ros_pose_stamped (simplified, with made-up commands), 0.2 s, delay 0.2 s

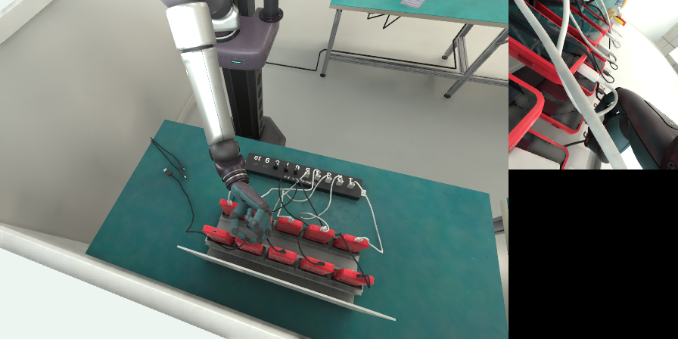R 724 302 210, 99 4 -10, -4 100 -1, 2, tips 17 34 106, 18 57 109, 7 45 63, -10 43 56, -22 41 51. Base. Camera 796 372 754, -42 -18 -89, -28 96 -6
pose: {position: {x: 0.7240, y: 0.3024, z: 0.2102}, orientation: {x: -0.016, y: 0.741, z: 0.010, w: 0.671}}
gripper: {position: 0.0016}
thumb: {thumb_x: 0.0171, thumb_y: 0.0345, thumb_z: 0.1064}
index: {index_x: 0.0183, index_y: 0.0571, index_z: 0.1092}
middle: {middle_x: 0.0065, middle_y: 0.0451, middle_z: 0.0625}
ring: {ring_x: -0.0103, ring_y: 0.0430, ring_z: 0.0563}
little: {little_x: -0.0219, little_y: 0.0414, little_z: 0.0513}
base: {forward: 0.0000, left: 0.0000, turn_left: 0.000}

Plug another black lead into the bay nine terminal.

pose: {position: {x: 0.7253, y: 0.3028, z: 0.2126}, orientation: {x: -0.020, y: 0.741, z: 0.006, w: 0.672}}
gripper: {position: 0.0000}
thumb: {thumb_x: 0.0198, thumb_y: 0.0529, thumb_z: 0.0941}
index: {index_x: 0.0224, index_y: 0.0380, index_z: 0.0953}
ring: {ring_x: -0.0106, ring_y: 0.0425, ring_z: 0.0558}
little: {little_x: -0.0213, little_y: 0.0406, little_z: 0.0515}
